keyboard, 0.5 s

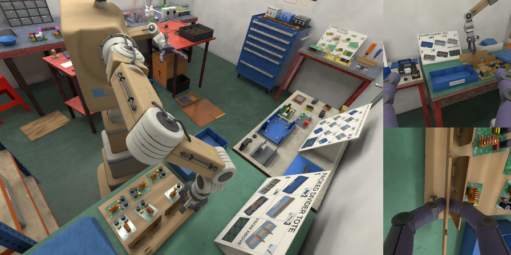R 62 707 295, -21 97 12, -73 -23 64, 0, tips 0 -7 145, 0 6 146. L -42 487 1012, 43 7 -90, -90 1 -43, 126, tips 0 75 146, 0 -74 147. Base. Camera 812, 8 71 70, 99 -12 0

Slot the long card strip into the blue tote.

R> d7 r23 w27 k8 l9
